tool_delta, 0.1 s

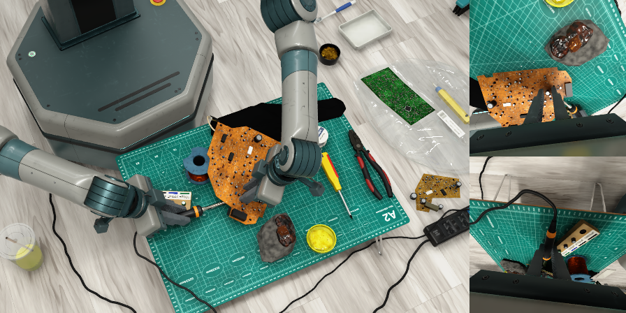R -94 1272 537, 51 83 20, -36 0 93, 19. L 61 1260 589, -37 92 13, -28 2 -96, 20. Base. Camera 1584, 2 88 48, 100 -2 0

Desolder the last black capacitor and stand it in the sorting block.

R500500500500500500481 L500500500499500500480 B500500500
